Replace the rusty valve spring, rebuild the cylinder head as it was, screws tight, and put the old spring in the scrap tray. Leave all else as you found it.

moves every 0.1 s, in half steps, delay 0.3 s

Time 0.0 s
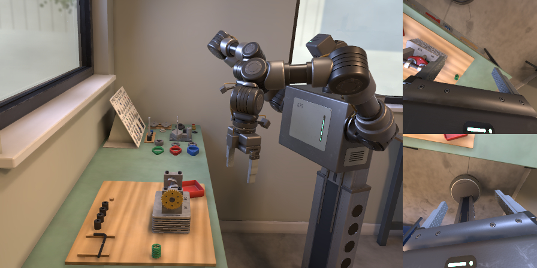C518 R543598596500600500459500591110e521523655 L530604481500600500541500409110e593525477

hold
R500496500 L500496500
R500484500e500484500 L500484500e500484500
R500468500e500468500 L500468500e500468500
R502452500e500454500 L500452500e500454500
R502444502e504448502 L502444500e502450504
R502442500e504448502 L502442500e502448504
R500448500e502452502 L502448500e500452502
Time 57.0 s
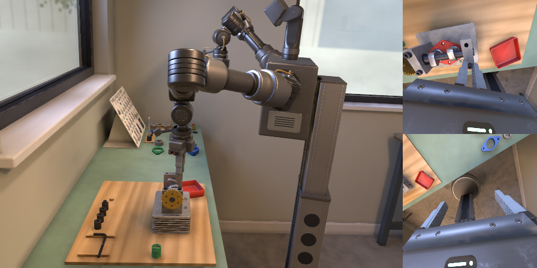C518 R520569650500600500522500598110e538494710 L485629534500600500522500598012e488532480

L500500498500366500500e500496504
L500500498500366500500
L500500498500366500500
L500500498500366498500e502498500
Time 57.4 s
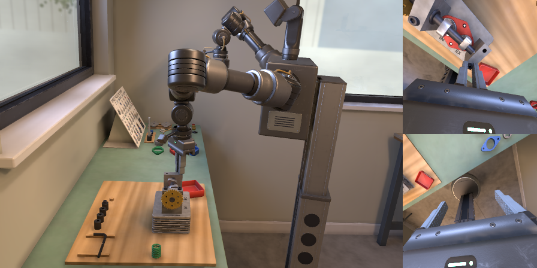C518 R520569650500600500522500598110e538494710 L485629534500600500437500578012e489532480

L500500498500364498500
L500500498500364500500
L500500498500366500500e500498500
L500500498500366500500
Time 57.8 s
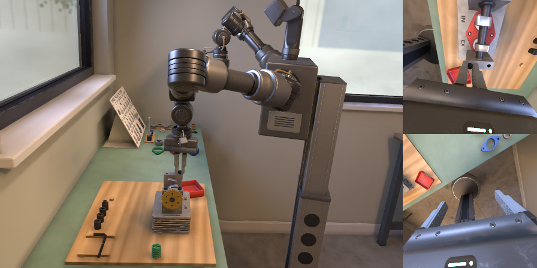C518 R520570650500600500522500598110e538494710 L485629534500600500400500500012e489531480

L500500498500372500500
L500500498500414500500
hold
hold
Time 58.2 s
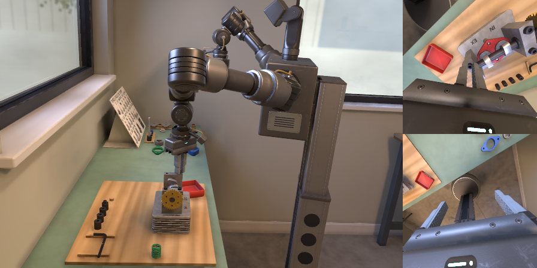C518 R520569650500600500522500598110e539494710 L485629534500600500438500422012e489531480

hold
L500500500500550500510e500494502
L500500500500600500509
L500500500500632500500
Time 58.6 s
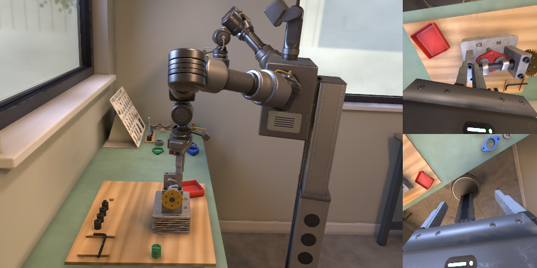C518 R520569650500600500522500598110e538494710 L485629534500600500472500404012e489531480

L500500500498636500500e498500500
L500500500498634500500
L500500500500636500500e500496502
L502500500500636500500
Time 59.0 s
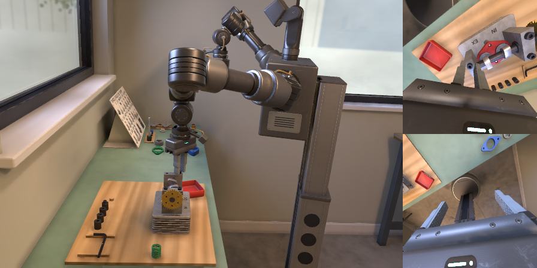C518 R520569650500600500522500598110e538494710 L485629534500600501428500431021e489531480

L500500500500636500500
L502500500500634500500e498500504
L500500500500634500500
L500500500500634500500
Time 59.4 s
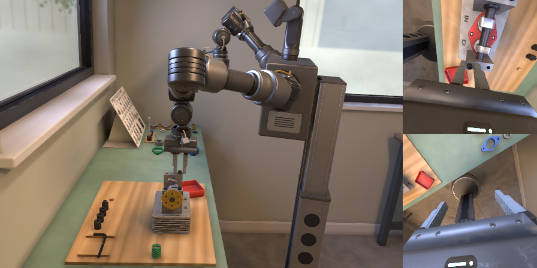C518 R520569650500600500522500598110e539494710 L485629534500600500401500514021e489531480

L500500500500634500500e500502500
L500500500500634500500
L500500500500634500500
L500500500502634500500e502500500
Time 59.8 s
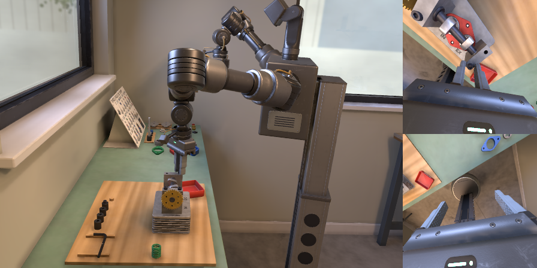C518 R520569650500600500522500598110e538494710 L485629534500600500449500586021e488532480

L500500500502636500500
L500500500500634500500
L500500500500634500500e500500500
L500500500500634500500
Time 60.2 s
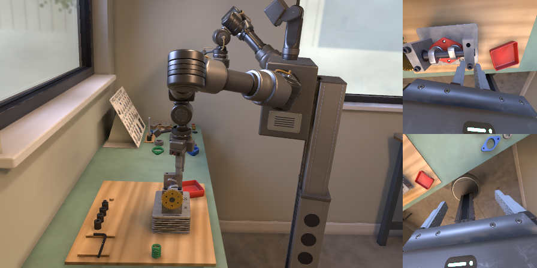C518 R520569650500600500522500598110e538494710 L485629534500600500535500594021e488532480

L500500500500636500500
L500498500500634500500e500500500
L502500500500634500500
L502500500500634500500e500498500
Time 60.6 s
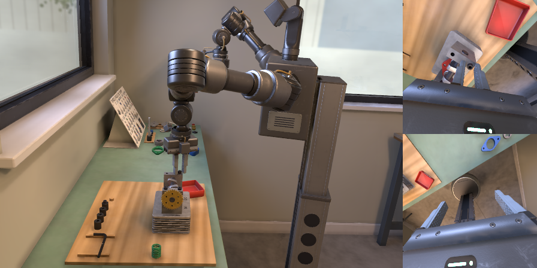C518 R520569650500600500522500598110e538494710 L485629534500600500595500531021e488532480

L500500500500620500479
L500500500500536500500
L500500500500442500500e500498500
L500500500500380500500
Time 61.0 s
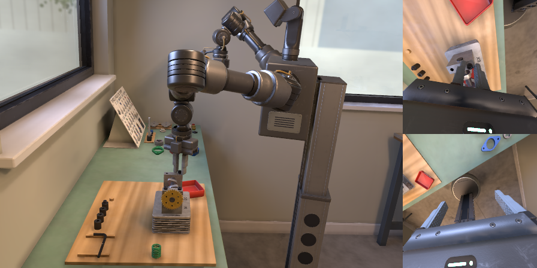C518 R520569650500600500522500598110e539494710 L485629534500600500584500445021e488532480

L500500500500366500500
L500500500500366500500e500498500
L500500500500366500500
L500500500500366500500
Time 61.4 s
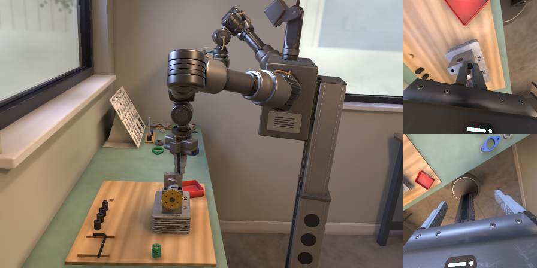C518 R520569650500600500522500598110e539494710 L485629534500600500590500457013e488532480

L500500500500364500500e500498502
L500500500500366500500
L500500500500366500500
L500500500500366500500e500498502
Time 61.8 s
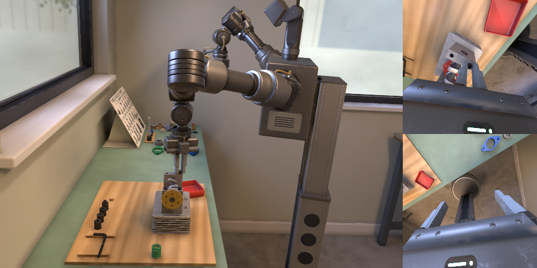C518 R520569650500600500522500598110e538494710 L485629534500600500590500544013e488532480

L500500500500364500500
L500500500500364500500
L500500500500366500500e502498500
L500500500500366500500
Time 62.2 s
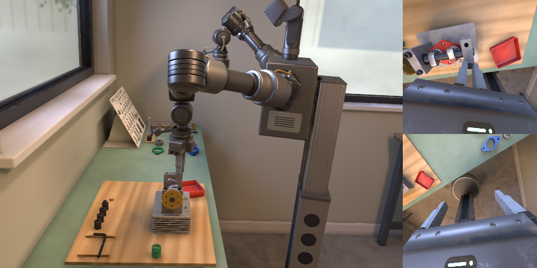C518 R520569650500600500522500598110e538494710 L485629534500600500522500598013e488532480

L500500500500366500500
L500500498500366500500e500498502
L500500498500364500500
L500500498500366500500
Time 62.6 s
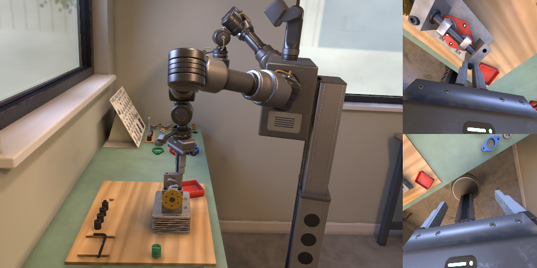C518 R520570650500600500522500598110e539494710 L485629534500600500437500578013e489531480

L500500498500364500500
L500500498500366500500e500496502
L500500498500366498500
L500500498500366498500
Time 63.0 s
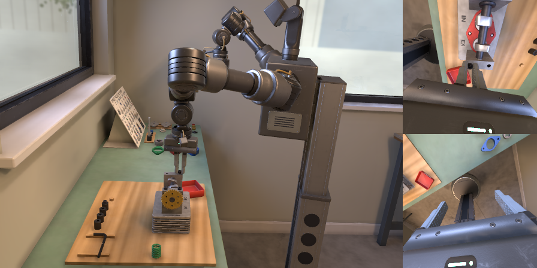C518 R520569650500600500522500598110e538494710 L485629534500600500400500499013e489531480

L500500498500374500500e500498502
L500500498500414500500
L500500500500462500500
hold
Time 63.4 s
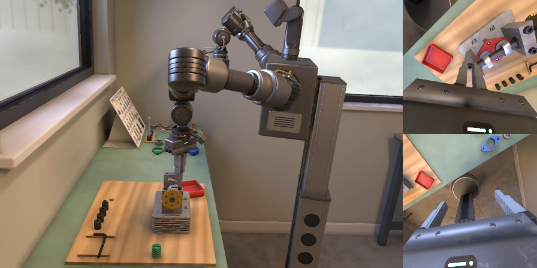C518 R520569650500600500522500598110e538494710 L485629534500600500438500422013e489531480

hold
hold
L500500500500550500510
L500500498500600500509
